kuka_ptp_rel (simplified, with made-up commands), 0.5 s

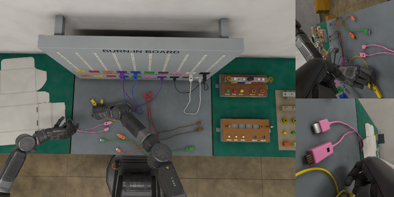R joints 54 -14 -78 31 104 -38 -120, 502 213 4, 50 32 -81, -54 84 0, 7, tips 17 31 107, 18 64 108, 7 43 69, -10 41 61, -21 40 56. L joints 7 75 -22 104 122 -49 -138, 418 326 162, 72 -23 -65, 40 91 12, 45, tips 15 -5 125, 15 -87 126, 6 -43 74, -10 -40 66, -21 -39 59. Torso joints 382. Base. Camera 402 -62 1275, 13 -1 -99, 1 -100 1

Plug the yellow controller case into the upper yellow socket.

R: PTP_REL {A1 2.73, A2 10.34, A3 -5.72, A4 18.29, A5 -3.37, A6 2.40, A7 13.51}
R: GRIP(17.3)
R: SET_thumb({thumb_x 0.5, thumb_y -1.8, thumb_z 0.8})
R: SET_index({index_x 0.8, index_y 1.3, index_z -0.1})
R: SET_middle({middle_x 0.0, middle_y 0.1, middle_z 5.0})
R: SET_ring({ring_x 0.1, ring_y 0.0, ring_z 1.1})
L: PTP_REL {A1 14.50, A2 -7.40, A3 -10.56, A4 6.89, A5 -30.67, A6 -3.86, A7 30.76}
L: GRIP(19.0)
L: SET_thumb({thumb_x -0.1, thumb_y -16.8, thumb_z 0.6})
L: SET_index({index_x 0.0, index_y 12.5, index_z 0.5})
